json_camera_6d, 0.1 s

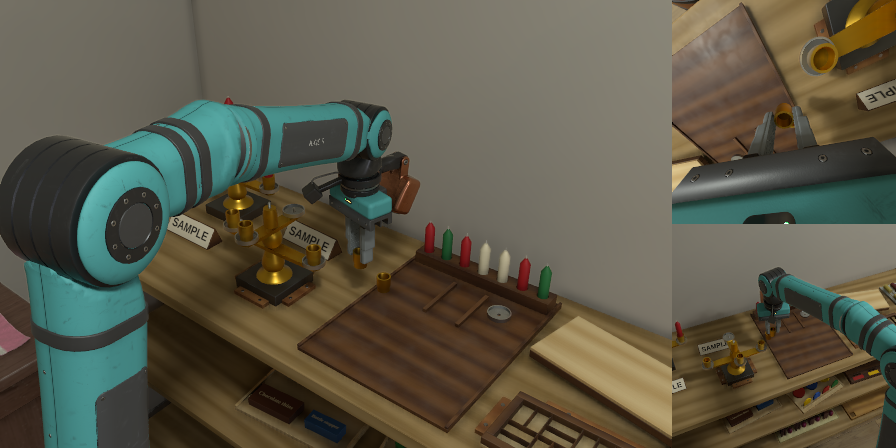R 41 46 1226, 2 86 51, -59 -40 70, 25. Camera 782, -2 -86 -51
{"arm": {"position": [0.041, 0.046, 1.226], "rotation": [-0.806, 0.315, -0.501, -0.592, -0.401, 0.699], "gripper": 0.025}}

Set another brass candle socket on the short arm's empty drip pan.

{"arm": {"position": [0.023, 0.026, 1.235], "rotation": [-0.665, 0.391, -0.637, -0.747, -0.327, 0.580], "gripper": 0.000}}
